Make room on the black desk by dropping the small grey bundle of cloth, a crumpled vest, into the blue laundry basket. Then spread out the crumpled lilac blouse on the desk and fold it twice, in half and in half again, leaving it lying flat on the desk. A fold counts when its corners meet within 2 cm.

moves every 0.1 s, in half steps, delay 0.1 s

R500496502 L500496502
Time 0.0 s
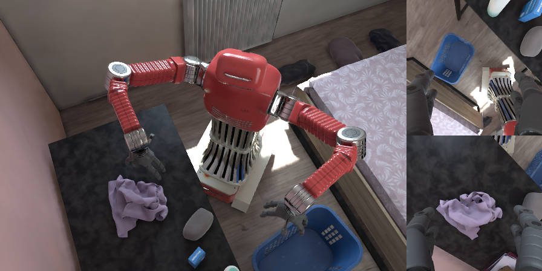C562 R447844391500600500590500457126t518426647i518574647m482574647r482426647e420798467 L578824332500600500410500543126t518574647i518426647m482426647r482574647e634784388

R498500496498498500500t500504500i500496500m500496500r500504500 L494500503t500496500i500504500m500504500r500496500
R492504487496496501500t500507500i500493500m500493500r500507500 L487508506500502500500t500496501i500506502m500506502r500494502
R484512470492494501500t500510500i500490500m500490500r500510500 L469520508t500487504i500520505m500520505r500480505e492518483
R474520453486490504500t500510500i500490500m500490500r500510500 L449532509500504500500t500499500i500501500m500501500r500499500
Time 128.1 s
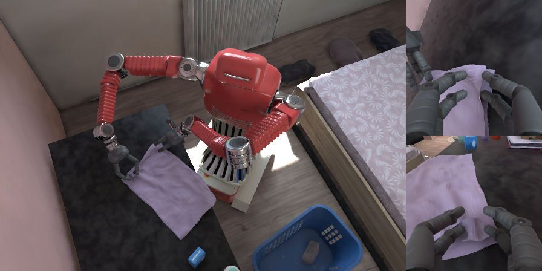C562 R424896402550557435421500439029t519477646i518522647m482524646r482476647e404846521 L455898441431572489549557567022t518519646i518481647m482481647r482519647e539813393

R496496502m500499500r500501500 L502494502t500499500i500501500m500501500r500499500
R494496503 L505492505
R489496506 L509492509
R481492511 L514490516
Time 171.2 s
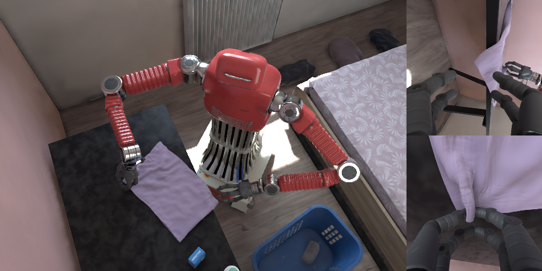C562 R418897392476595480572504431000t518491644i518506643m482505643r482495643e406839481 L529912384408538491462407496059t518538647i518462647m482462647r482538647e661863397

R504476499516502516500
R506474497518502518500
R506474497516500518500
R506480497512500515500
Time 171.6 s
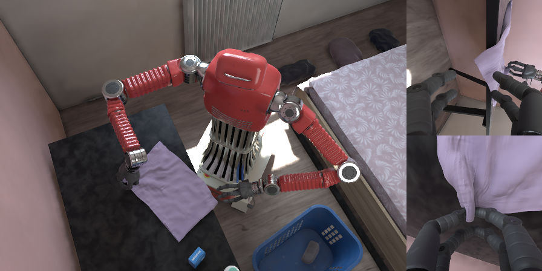C562 R419893392464593492570521432000t518491644i518506643m482505643r482495643e409836472 L529912384408538491462407496059t518538647i518462647m482462647r482538647e661863397

R502486500509500509500
hold
R502496502
hold
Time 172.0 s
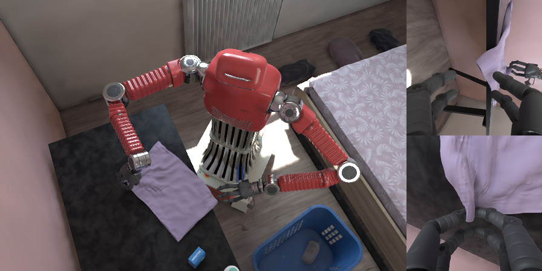C562 R419891391461592496569526433000t518491644i518506643m482505643r482495643e410835470 L529912384408538491462407496059t518538647i518462647m482462647r482538647e661863397

hold
hold
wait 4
Rt500516492i500478488m500477486r500523486
Rt500503498i500495497m500494496r500506496
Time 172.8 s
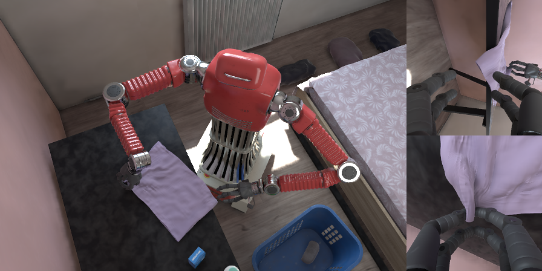C562 R419891391461592496569526433000t518491644i518506643m482505643r482495643e410835470 L529912384408538491462407496059t518538647i518462647m482462647r482538647e661863397

Rt500488502i500513503m500514502r500486502
Rt500484503i500519504m500520503r500480503
Rt500484503i500521504
Rt500492501i500512502
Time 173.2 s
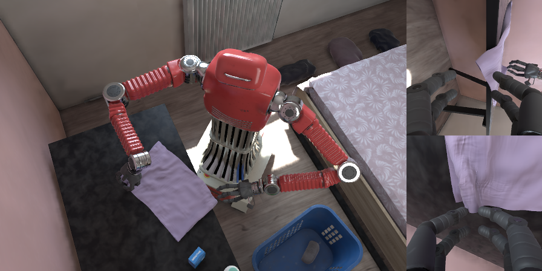C562 R419891391461592496569526433029t518476647i518521646m482521646r482479646e410835470 L529912384408538491462407496059t518538647i518462647m482462647r482538647e661863397

Rt500498500i500504501
hold
Ri500499500
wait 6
R500496500500496500500
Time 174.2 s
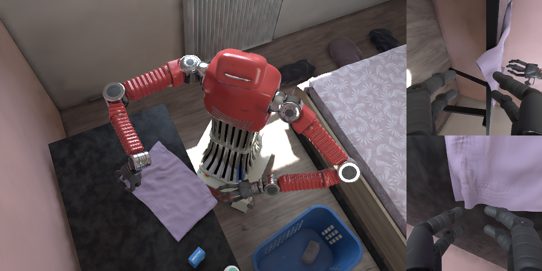C562 R419891391461592496569526433035t518474647i518525647m482525646r482475646e410835470 L529912384408538491462407496059t518538647i518462647m482462647r482538647e661863397

R500496502500490498500
R498496502499482496500
R498496502499476496500
R498494502499470494500
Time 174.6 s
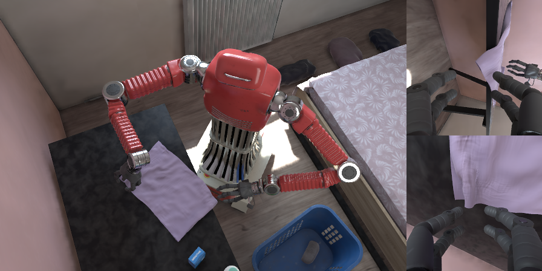C562 R419891391463593491577525442035t518474647i518525647m482525646r482475646e409835473 L529912384408538491462407496059t518538647i518462647m482462647r482538647e661863397

R498494502499464492500
R498494502497462492500
R498494502497462492500
R498494502499462494500e490494532
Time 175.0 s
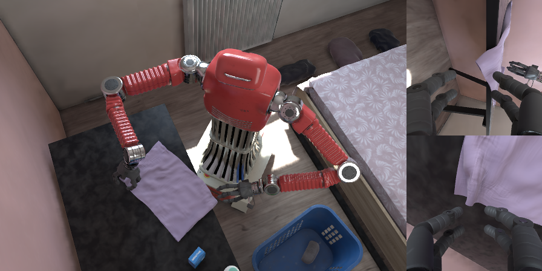C562 R419890391473594481592519465035t518474647i518525647m482525646r482475646e406836480 L529912384408538491462407496059t518538647i518462647m482462647r482538647e661863397

R498494502499464494500 Le501504504
R498494502499464492500
R496496502499462492500
R496494502499462492500
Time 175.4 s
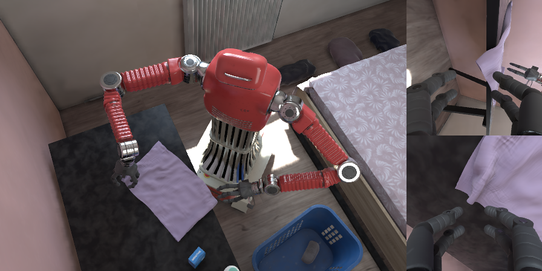C562 R418890391484595474599514493035t518474647i518525647m482525646r482475646e405835485 L529912384408538491462407496059t518538647i518462647m482462647r482538647e661863397

R499496504499464494500
R499496504499464494500
R497498504499462492500
R497498504499462492500
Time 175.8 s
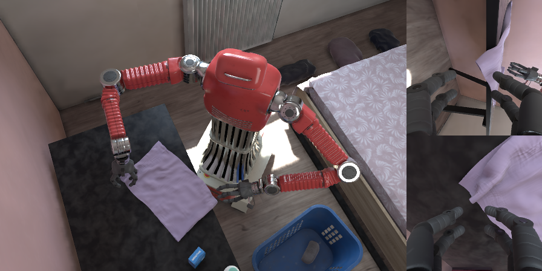C562 R418890392497596471597509521035t518474647i518525647m482525646r482475646e404836489 L529912384408538491462407496059t518538647i518462647m482462647r482538647e661863397

R497498504499464492500
R497498504499462492500
R497500504499462494500
R499500504499462494500e500500500
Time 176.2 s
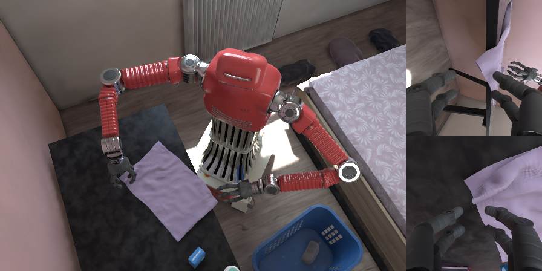C562 R418890392511595472588504547035t518474647i518525647m482525646r482475646e404837491 L529912384408538491462407496059t518538647i518462647m482462647r482538647e661863397

R499498504499464492500
R499496504497468494500
R499498504498472496500
R498498502499480496500
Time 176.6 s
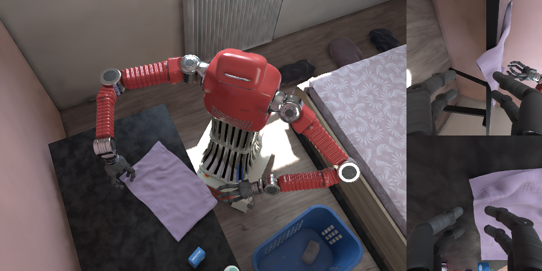C562 R418890393521594474576501565035t518474647i518525647m482525646r482475646e404837491 L529912384408538491462407496059t518538647i518462647m482462647r482538647e661863397

R500498502499486496500
hold
hold
R500498500504500499500t500499500i500502500m500502500r500498500
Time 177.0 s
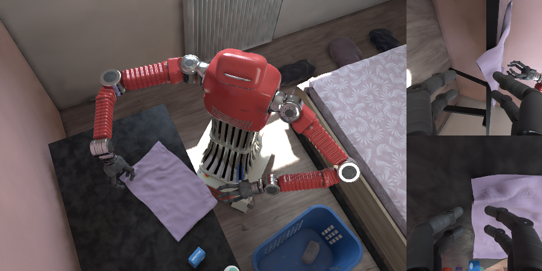C562 R418890393525594476570500572035t518474647i518525647m482525646r482475646e404838490 L529912384408538491462407496059t518538647i518462647m482462647r482538647e661863397

R500498500510500497500t500496500i500505500m500505500r500495500
R500500498515500494500m500505500
R499502496521498489500
R499506496526498486500
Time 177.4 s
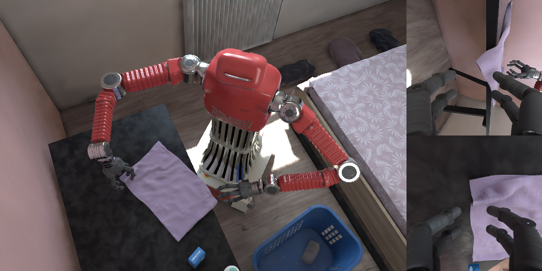C562 R418891393530594486569489572043t518471647i518529647m482529647r482470646e406838483 L529912384408538491462407496059t518538647i518462647m482462647r482538647e661863397

R499506496530498486500
R499506494532498484500
R499506494532498484500e536498421
R500508498528498486500
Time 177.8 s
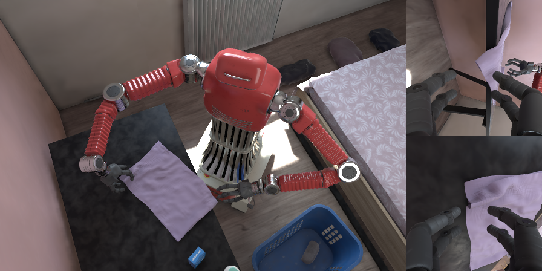C562 R418893392542590509565463567043t518470647i518530647m482530647r482470646e412839467 L529912384408538491462407496059t518538647i518462647m482462647r482538647e661863397

R502510500523498489500
R505514505517498492500
R509514509512498496500
R512510513
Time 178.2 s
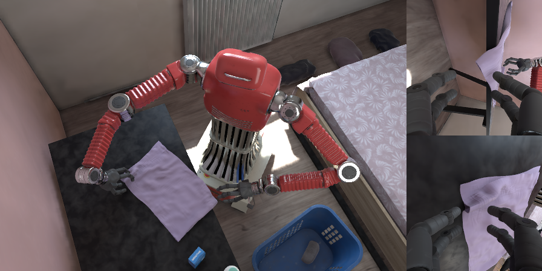C562 R418896393548585521561451562043t518470647i518530647m482530647r482470646e417840459 L529912384408538491462407496059t518538647i518462647m482462647r482538647e661863397

R514508514
R514502516
R514498516
R514496514
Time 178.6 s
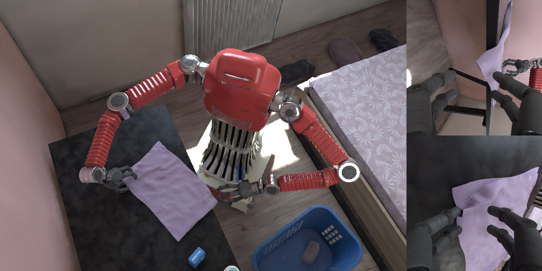C562 R422897396547585522561450562043t518470647i518530647m482530647r482470646e414842463 L529912384408538491462407496059t518538647i518462647m482462647r482538647e661863397

R512498513
R507498509
R505496507
hold
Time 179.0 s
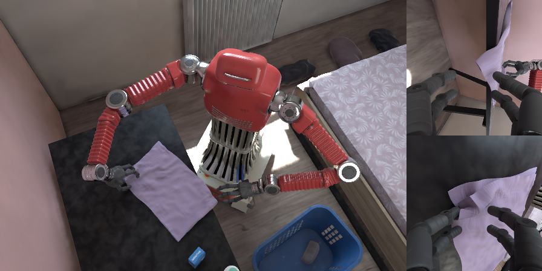C562 R423898398547585522561450562043t518470647i518530647m482530647r482470646e413842465 L529912384408538491462407496059t518538647i518462647m482462647r482538647e661863397

hold
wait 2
R500494502
R498492502
R494490503500500498500
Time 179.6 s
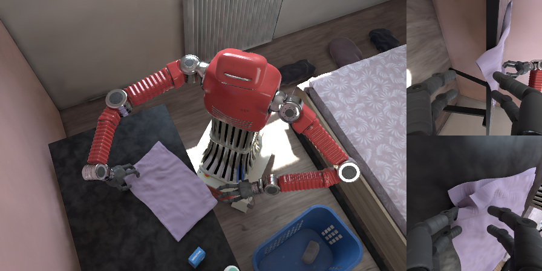C562 R423897398547585522561450562043t518470647i518530647m482530647r482470646e413842466 L529912384408538491462407496059t518538647i518462647m482462647r482538647e661863397

R493488505
R491488507
R487490510498500500500
R485494512
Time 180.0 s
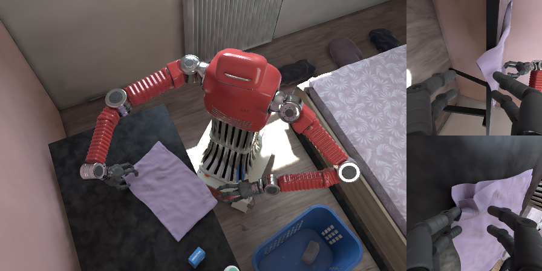C562 R422895399548585522560450562043t518470647i518530647m482530647r482470646e412841467 L529912384408538491462407496059t518538647i518462647m482462647r482538647e661863397

R486496514
R486498514
R487498512
R491498507
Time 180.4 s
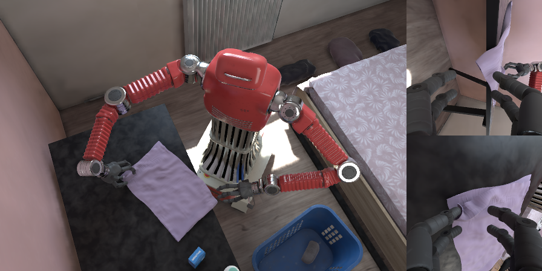C562 R419895402548585522560450562043t518470647i518530647m482530647r482470646e411841468 L529912384408538491462407496059t518538647i518462647m482462647r482538647e661863397

R497498504
hold
R500496502
hold
R500496502
Rt500502500i500497500m500498500r500502500
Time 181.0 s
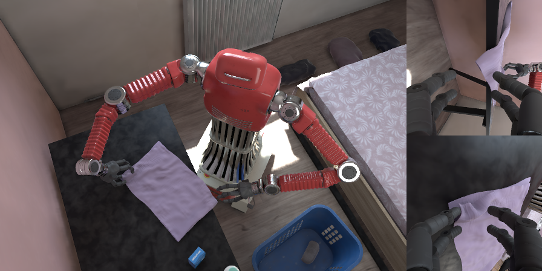C562 R417895403548585522560450562043t518470647i518530647m482530647r482470646e411841469 L529912384408538491462407496059t518538647i518462647m482462647r482538647e661863397

R500498500t500505500i500494500m500495500r500505500
R498498500t500505500
R498500498t500505500i500494500m500495500r500505500e501494496
R498500498t500505500i500494500m500495500r500505500
R498500496t500505500i500494500m500495500r500505500
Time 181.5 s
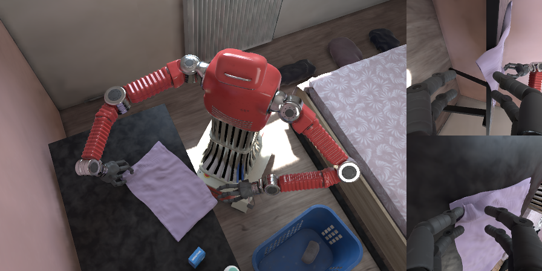C562 R417896402548585522560450562031t518476647i518523647m482525647r482475646e411841468 L529912384408538491462407496059t518538647i518462647m482462647r482538647e661863397

R496500497t500505500i500494500m500495500r500505500
R496500499t500505500i500494500m500495500r500505500
R498500498t500505500i500494500m500495500r500505500
R498500496t500505500i500494500m500495500r500505500
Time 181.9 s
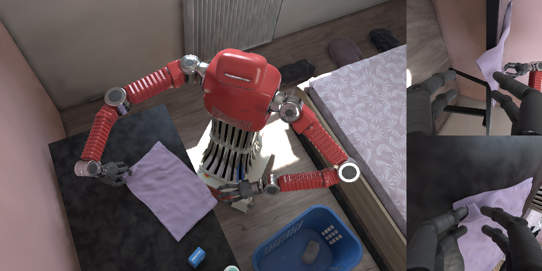C562 R416896401548585522560450562017t518483647i518516647m482519647r482481646e412841467 L529912384408538491462407496059t518538647i518462647m482462647r482538647e661863397

R498500496t500505500i500494500m500495500r500505500
R496500499t500505500i500494499m500495500r500505500
R496500499t500505500i500494499m500495500r500505500
R498500498t500505500i500494500m500495500r500505500
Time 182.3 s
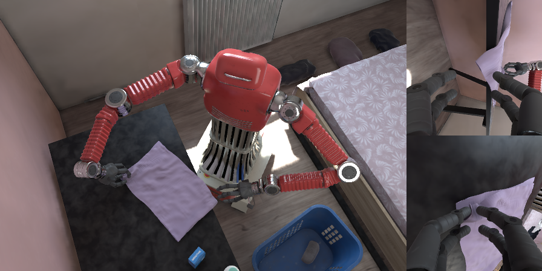C562 R415897401548585522560450562006t518488647i518510647m482514647r482486647e413841466 L529912384408538491462407496059t518538647i518462647m482462647r482538647e661863397

R498500496t500505500i500495500m500495500r500505500
R498500496t500506500i500495500m500495500r500505500
R498500498t500507499i500493499m500495500r500505500
Rt500503499i500497499m500495500r500505500
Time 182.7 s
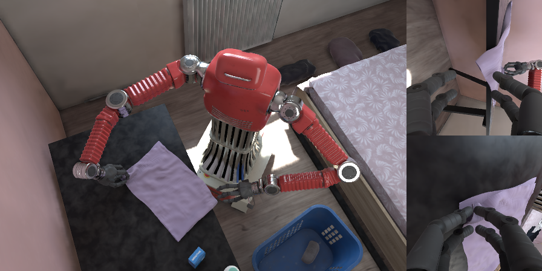C562 R414898400548585522560450562000t518492648i518508648m482508647r482492647e414841464 L529912384408538491462407496059t518538647i518462647m482462647r482538647e661863397

Rm500494500r500506500
Rm500493499r500507499
Rt500510496i500488495m500491496r500509496
Rt500520490i500474486m500477486r500523486
Rt500528484i500463476m500466476r500534476
